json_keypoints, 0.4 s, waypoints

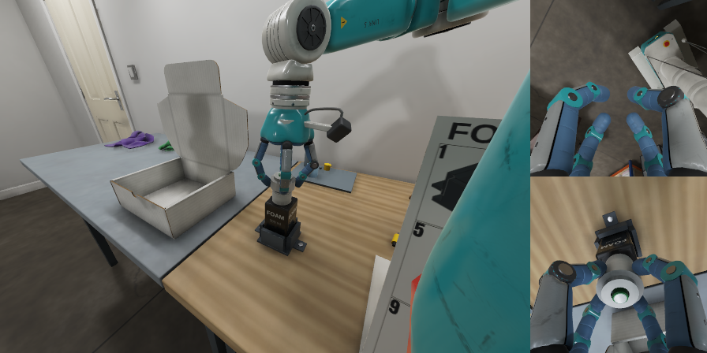R 318 -296 141, 1 2 -100, 77 64 2, 39, tips 0 -25 123, 27 0 123, 0 27 123, -26 0 123. L 420 200 258, -1 0 -100, 16 -99 0, 30, tips 0 21 123, 21 0 123, 0 -22 123, -21 0 123. Base. Head -46 26. Camera 140 -66 292, 63 -64 -44, -72 -70 0
{"right": {"points": [316.1, -298.0, 260.6, 294.8, -315.1, 140.0, 340.3, -276.9, 141.2], "thumb": [0.0, -25.4, 122.9], "index": [27.2, 0.0, 122.7], "middle": [0.0, 27.4, 123.1], "ring": [-25.8, 0.0, 123.0]}, "left": {"points": [420.4, 200.0, 378.2, 423.8, 175.7, 258.2, 415.7, 224.7, 258.3], "thumb": [0.0, 21.4, 122.8], "index": [21.4, 0.0, 123.4], "middle": [0.0, -21.6, 123.2], "ring": [-21.4, 0.0, 123.3]}, "base": [0.0, 0.0, 0.000], "head": [-0.798, 0.459]}

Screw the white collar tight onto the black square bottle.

{"right": {"points": [316.7, -298.8, 256.7, 301.1, -311.2, 136.3, 335.2, -282.5, 137.1], "thumb": [0.0, -10.5, 116.3], "index": [7.2, 0.0, 115.0], "middle": [0.0, 6.2, 114.3], "ring": [-5.8, 1.0, 115.0]}, "left": {"points": [420.5, 200.0, 378.2, 423.8, 175.6, 258.1, 415.7, 224.7, 258.3], "thumb": [0.0, 20.9, 123.0], "index": [21.6, 0.0, 123.6], "middle": [0.0, -21.7, 123.4], "ring": [-21.6, 0.0, 123.2]}}
